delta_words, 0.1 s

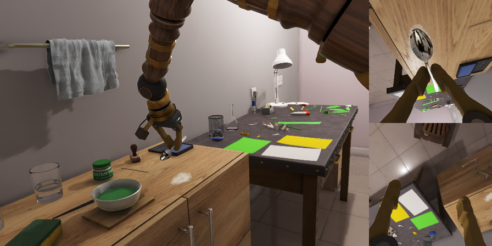R 416 10 737, 0 100 0, -99 0 -14, 100. L -47 227 765, 17 88 45, -87 -8 48, 4. Camera 340, -2 21 98, 100 7 0

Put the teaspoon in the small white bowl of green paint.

R up 1 tipaway 0 L left 50 down 1 near 47 tipaway 4 ccw 4 tipright 4 close 4
